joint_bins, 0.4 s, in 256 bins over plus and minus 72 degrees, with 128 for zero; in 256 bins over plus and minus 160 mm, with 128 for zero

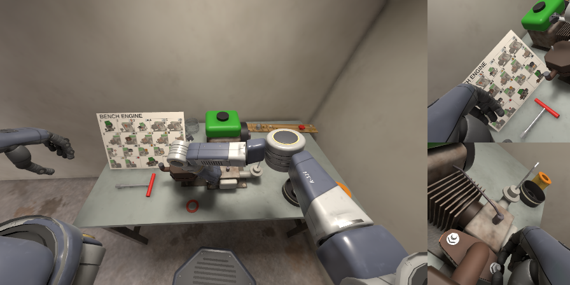R joints -13 79 -98 70 71 -108 166, 424 53 108, 4 12 -99, 18 -98 -11, 4, tips 17 32 107, 18 59 108, 7 44 70, -10 41 62, -21 39 57. L joints 97 68 -32 110 91 -113 -7, 297 437 362, 0 -1 -100, -99 17 0, 35, tips 15 -22 124, 21 -72 126, 4 -72 125, -13 -73 121, -28 -74 110. Torso joints 555. Base. Head 5 47. Camera 112 9 675, 68 5 -73, 8 -100 0

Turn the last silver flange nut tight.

128 128 128 128 128 128 128 23 128 128 128 127 130 128 128 128 129 128 128 129 127 128 130 128 128 128 128 128 128 128 94 128 128 128 128 128 128 128 128 128 128 128 128 128 128 128 128 128 128 128 128 128
